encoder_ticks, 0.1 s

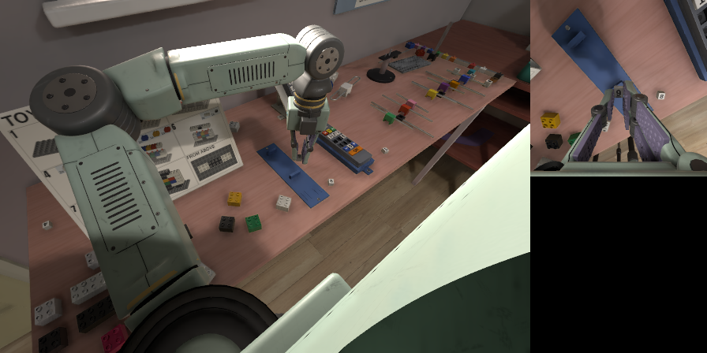R joints -5 109 82 110 69 91 -68, 498 -358 84, 0 1 -100, -62 -79 0, 13. Torso joints 532. Base. Camera 218 -45 496, 51 -37 -78, -58 -81 0
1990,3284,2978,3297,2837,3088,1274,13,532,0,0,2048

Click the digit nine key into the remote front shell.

2114,3300,3030,3176,2841,3076,1132,8,532,0,0,2048
